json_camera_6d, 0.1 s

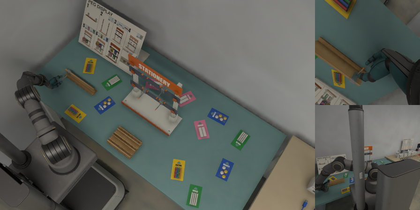R -559 -146 1864, 69 -44 57, -21 63 75, 19, tips 13 18 105, 13 61 105, 5 36 62. Base. Camera 2453, 4 -43 -90
{"arm": {"position": [-0.559, -0.146, 1.864], "rotation": [0.692, 0.637, -0.339, -0.215, 0.630, 0.747], "gripper": 0.019, "thumb": [0.013, 0.018, 0.105], "index": [0.013, 0.061, 0.105], "middle": [0.005, 0.036, 0.062]}, "base": [0.000, 0.000, 0.000]}

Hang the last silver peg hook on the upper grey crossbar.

{"arm": {"position": [-0.554, -0.153, 1.868], "rotation": [0.693, 0.637, -0.337, -0.215, 0.629, 0.747], "gripper": 0.019, "thumb": [0.013, 0.018, 0.105], "index": [0.013, 0.061, 0.105], "middle": [0.005, 0.036, 0.062]}, "base": [0.000, 0.000, 0.000]}
